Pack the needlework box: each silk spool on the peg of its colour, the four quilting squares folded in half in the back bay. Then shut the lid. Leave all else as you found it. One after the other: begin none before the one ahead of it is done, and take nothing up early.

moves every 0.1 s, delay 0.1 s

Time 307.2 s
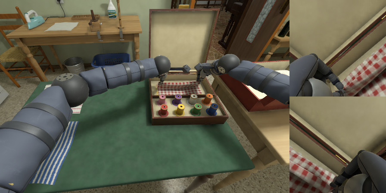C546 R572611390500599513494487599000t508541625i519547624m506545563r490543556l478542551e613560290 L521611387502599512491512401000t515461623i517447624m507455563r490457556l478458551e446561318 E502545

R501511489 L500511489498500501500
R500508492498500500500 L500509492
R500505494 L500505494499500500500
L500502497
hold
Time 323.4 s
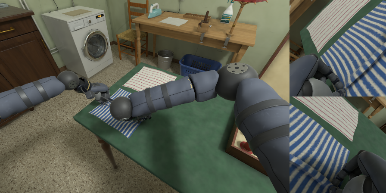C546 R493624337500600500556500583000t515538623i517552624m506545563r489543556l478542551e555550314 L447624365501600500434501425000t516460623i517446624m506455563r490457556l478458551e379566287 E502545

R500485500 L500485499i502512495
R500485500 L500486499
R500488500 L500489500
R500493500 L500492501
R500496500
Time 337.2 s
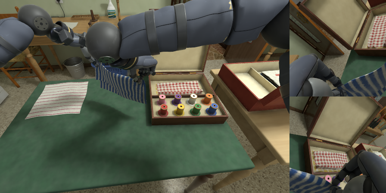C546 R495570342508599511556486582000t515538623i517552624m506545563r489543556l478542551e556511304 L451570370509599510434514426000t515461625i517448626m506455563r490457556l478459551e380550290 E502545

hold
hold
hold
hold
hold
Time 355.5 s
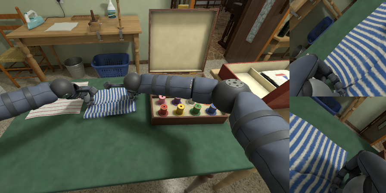C546 R482624371500600499495501600000t516541621i518554623m506544569r490540561l479539555e557562314 L430624364500600500497500400000t516461623i517446624m506455563r490457556l478458551e374564281 E502545

Rt500501501i500498500m500500497l500500498
Rt500504499i500495499m500500497r500501497l500500498
Rt500506498i500493498m500500497l500501498
Rt501507498i501492497
Rm500501498r500501499l500501499
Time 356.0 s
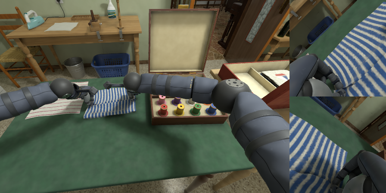C546 R482625371500600499495501600000t516542622i517553623m506544564r490541557l478541552e557563314 L430624364500600500497500400000t516461623i517446624m506455563r490457556l478458551e374564281 E502545

Rl500501499
Rr500501499
Rr499501499
R500501500r499501499 L500500500
R500499500r500501499 L500498500
R500495500 L500494501e500495501
R500490500t501506498r500501500 L501490501e499494500
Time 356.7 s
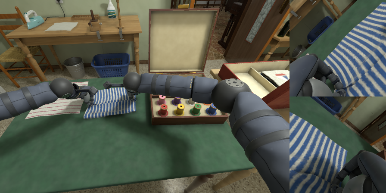C546 R482624371500600499495501600000t516542622i517553623m506545563r490543556l478542551e557562314 L430623363500600500497500400000t516461623i517446624m506455563r490457556l478458551e374563280 E502545

R500487500 L501488500e499494500
R500486500 L501487499
R500488500t499499502i499502502m500499511r500497510l501497509 L500489500
R500492500 L500492500
R500496500t500501501i500500501 L500495500
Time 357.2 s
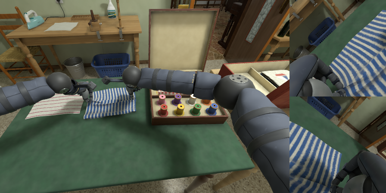C546 R482618371500600499495501600000t515541624i516555625m506543572r490540564l479539558e558559314 L430618363500600500497500400000t516461623i517446624m506455563r490457556l478458551e373560281 E502545

R500498500t500502500i500496500
Rt500502500
Rt501505498i501495498l500500499
Rt501508497i501493497m500500497r500500497l500500497
Rt501506499i501496499r500500498l501500498
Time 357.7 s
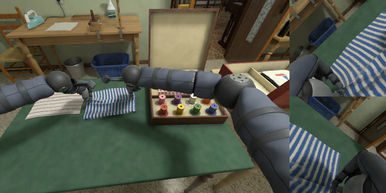C546 R482617371500600499495501600000t515542624i516553625m506544573r490540565l479539558e558558314 L430617363500600500497500400000t516461623i517446624m506455563r490457556l478458551e373560281 E502545

Rt501500500i500501500
R500500500501500500500t500488501i499511501m500500501r500500501l500500501
R500500500502500500500t500478501i499519500m500500503r500500502l500500502
R500500500503500500500t500479500i499518500m500500502
R499501500503499500500m500500502
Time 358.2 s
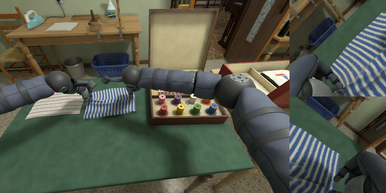C546 R482617371500600502495498600018t515524625i516570626m506544574r490540565l479539559e558558314 L430617363500600500497500400000t516461623i517446624m506455563r490457556l478458551e373560281 E502545

R499501500503499500500t500495499m500500501
R500501501503500500500
R500501500503500501500
R500501500504500501500
R500501500504500500500
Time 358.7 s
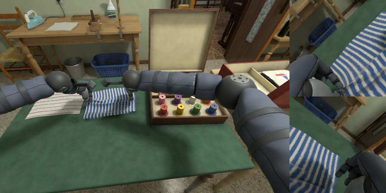C546 R482618371499600508494492600025t515519624i515574626m506544574r490540566l479539559e559559314 L430617363500600500497500400000t516461623i517446624m506455563r490457556l478458551e373560281 E502545

R499500501503499500500
R499500501503499500500
R500502500503500500500
R500503500502500500500
R500505500
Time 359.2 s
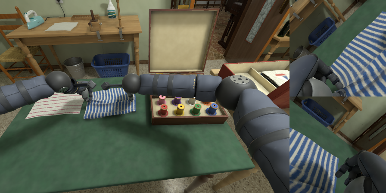C546 R481618372499599513493487599025t515519624i515574626m506544574r490540566l479539559e559560314 L430617363500600500497500400000t516461623i517446624m506455563r490457556l478458551e373560281 E502545

R500507500501500500500
R500509500
R500509500
R500507500
R500505500
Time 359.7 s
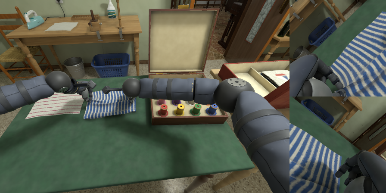C546 R481623372499599514493486599025t515519624i515574626m506544574r490540566l479539559e559562314 L430617363500600500497500400000t516461623i517446624m506455563r490457556l478458551e373560281 E502545

hold
hold
hold
R501501497
R501501493
R501501490
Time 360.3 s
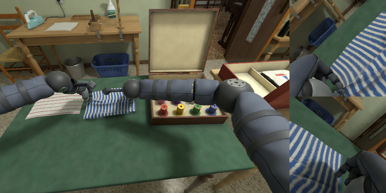C546 R482623371499599514493486599023t515521624i515574626m506544574r490540566l479539559e559562314 L430617363500600500497500400000t516461623i517446624m506455563r490457556l478458551e373560281 E502545

R501501489t500497501
R502500489
R501498490t499496501
R501495495499500500500t499496500
R500492502497500500500
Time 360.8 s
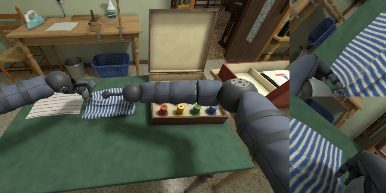C546 R482622366499599514493486599026t515518625i515574626m506544574r490540566l479539559e561562314 L430617363500600500497500400000t516461623i517446624m506455563r490457556l478458551e373560281 E502545

R500494509494500500500t500501500 L500499500
R500498513492500500500
R500500512492500499500
R500500510493500499500
hold
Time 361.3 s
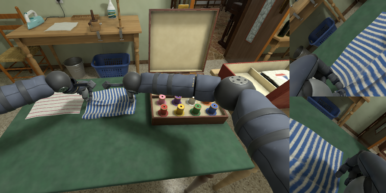C546 R482621371500600500493500600026t515519625i515574626m506544574r490540566l479539559e558560314 L430617363500600500497500400000t516461623i517446624m506455563r490457556l478458551e373560280 E502545

hold
hold
R501500500
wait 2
R500501497
R500501495499502500500
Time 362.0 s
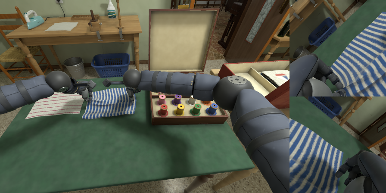C546 R482621371500600500493500600026t515519625i515574626m506544574r490540566l479539559e558560314 L430617363500600500497500400000t516461623i517446624m506455563r490457556l478458551e373560281 E502545

R500503494
R499505493500502500500
R500507495500502500500
R500507498
R500506500
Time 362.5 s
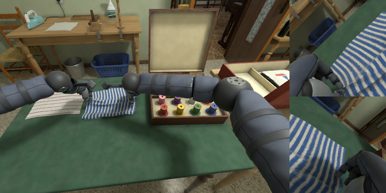C546 R482624368500600499497501600026t515519625i515574626m506544574r490540566l479539559e557561314 L430617363500600500497500400000t516461623i517446624m506455563r490457556l478458551e373560281 E502545

R500505500
Ri500501500
Rt500500499
hold
Ri500501500
Ri500502500
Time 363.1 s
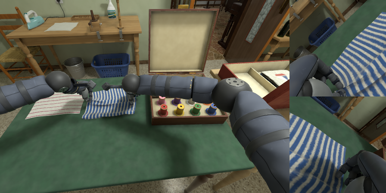C546 R482624369500600500497500600026t515518624i515574625m506544574r490540566l479539559e557562314 L430617364500600500497500400000t516461623i517446624m506455563r490457556l478458551e373560281 E502545

Rt500504500i500497500
Rt500511500i500490500
Rt500511500
Rt501509499i501489498m500500499r500500499l500500499
Rt502518495i504477494m500500497r500500497l500500498
Rt503525490i505471489l501500497
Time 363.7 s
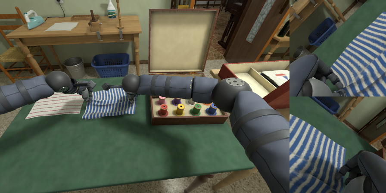C546 R482624369500600500497500600010t515530624i515566625m506544574r490540565l479539559e557562314 L430617363500600500497500400000t516461623i517446624m506455563r490457556l478458551e373560281 E502545

Rm500500497r500500497
Rt502516494i502486494m500500497r500500497l501501497
Rt501515495i502488495m500500497r500500497
Rt501512496i502489496m500500497r500500497l500500498
Rt501508498i501492498m500500497r500501497l500500498
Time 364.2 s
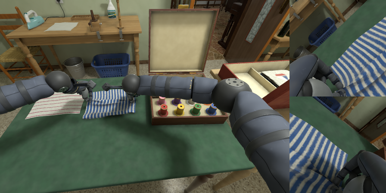C546 R482625368500600499497501600000t516539621i517554622m507544569r490540560l479540555e557562314 L430617364500600500497500400000t516461623i517446624m506455563r490457556l478458551e373560281 E502545

Rt501504499i501495499m500500497l500500498
Rt501506499i501495499m500500497r500501498l500501498
Ri501494499m500500497
Rr499501499l500501499
Rt501507498m500501498l500501499
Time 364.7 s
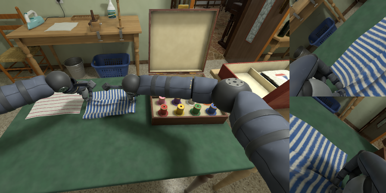C546 R482625369500600499497501600000t516539623i517553624m507544564r490541557l479540552e557562314 L430617364500600500497500400000t516461623i517446624m506455563r490457556l478458551e373560281 E502545

Rt501508498i501493498r500501499
Rr500502499
Rt501509497i501493497
R501500500i501492497
R501496500t501510497 L500499500
R501490500 L500497500
R500484500 L500496500
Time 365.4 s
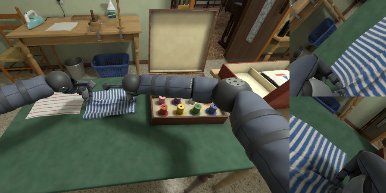C546 R482623368500600499497501600000t515539623i517553624m507545563r490543556l478541551e558560314 L430617363500600500497500400000t516461623i517446624m506455563r490457556l478458551e373560280 E502545

R500482500 L500495500
R500484500 L500496500
R500487500 L501497500
R500490500 L501498500
hold
